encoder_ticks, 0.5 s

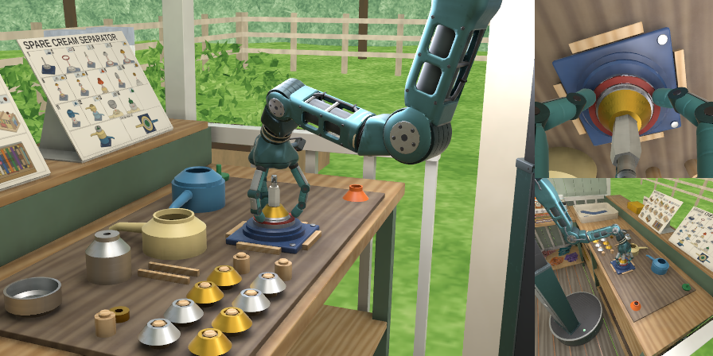R joints 47 9 95 -19 -70 -150, 335 -322 73, -1 1 -100, -25 97 1, 70, tips 0 -43 153, 38 22 153, -37 22 153. Torso joints 811. Base. Camera 546 991 491, -14 -96 -26, -99 15 0
2581,2150,3133,1829,1254,339,70,0,-43,153,38,22,153,-37,22,153,811,0,0,2048

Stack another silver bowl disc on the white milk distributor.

2508,2142,3252,1822,1142,329,70,0,-43,153,38,22,153,-38,22,153,811,0,0,2048
